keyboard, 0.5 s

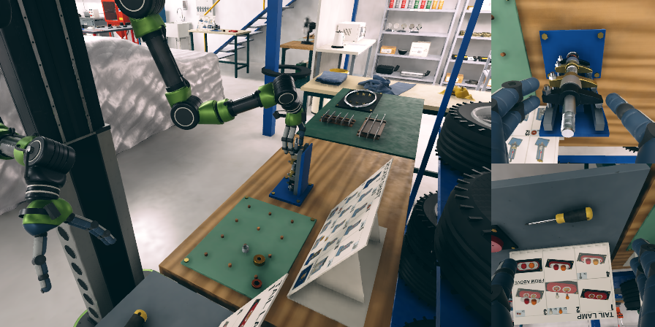R -354 502 464, 50 82 -29, 50 0 86, 126, tips 0 -75 146, 12 74 147, -12 74 147. L 188 498 1015, 8 99 -7, 59 1 81, 75, tips 0 47 145, 12 -46 147, -12 -46 146. Base. Camera 1581, 0 49 87, 100 -1 0

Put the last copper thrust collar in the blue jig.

R> a1 L> a69 r23 w10
